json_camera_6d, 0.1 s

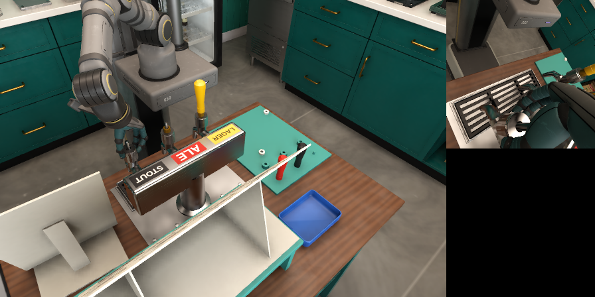R -232 6 755, -18 86 48, 50 -34 79, 32, tips 12 16 104, 20 60 105, 5 61 105. Base. Camera 747, 2 -71 -71
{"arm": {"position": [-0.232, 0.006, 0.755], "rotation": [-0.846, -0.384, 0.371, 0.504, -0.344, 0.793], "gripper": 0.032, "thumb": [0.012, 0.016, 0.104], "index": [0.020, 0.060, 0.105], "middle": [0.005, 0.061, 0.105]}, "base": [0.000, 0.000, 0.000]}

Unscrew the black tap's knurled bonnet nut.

{"arm": {"position": [-0.231, 0.006, 0.754], "rotation": [-0.822, -0.408, 0.398, 0.537, -0.320, 0.781], "gripper": 0.030, "thumb": [0.012, 0.015, 0.104], "index": [0.020, 0.061, 0.105], "middle": [0.005, 0.062, 0.105]}, "base": [0.000, 0.000, 0.000]}
